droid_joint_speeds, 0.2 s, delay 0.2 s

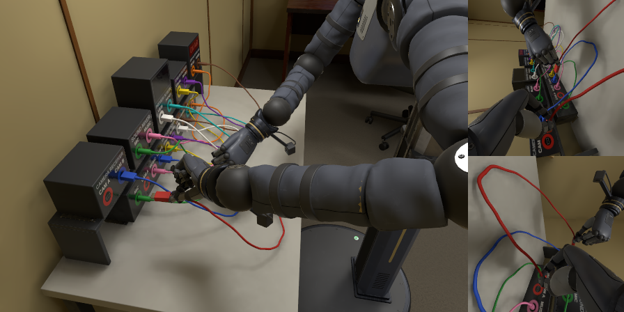R joints 27 4 -77 92 -15 -47 -10, 441 180 100, 76 0 -65, 5 100 5, 0, tips 14 39 124, 16 55 125, 7 45 63, -10 43 56, -22 42 51. L joints -15 79 -17 109 -42 14 42, 480 355 177, 76 5 -65, -11 99 -5, 0, tips 15 -38 125, 17 -55 127, 7 -44 66, -10 -42 59, -22 -41 53. Torso joints 800. Base. Camera 266 829 673, 15 -78 -61, -98 -18 0

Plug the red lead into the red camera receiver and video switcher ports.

[0.39, -0.18, -0.11, -0.80, 0.24, 0.59, 0.16, 1.00, 0.000, 0.000, 0.000, 0.000, 0.000, 0.000, 0.000, 0.000, 0.000, 0.000, 0.000, 0.000, 0.000, 0.000, 0.000, 0.71, -0.35, -0.31, -0.51, -0.33, 0.54, 0.14, 1.00, 0.000, 0.000, 0.000, 0.000, 0.000, 0.000, 0.000, 0.000, 0.000, 0.000, 0.000, 0.000, 0.000, 0.000, 0.000, -0.003, 0.000, 0.000, 0.00]
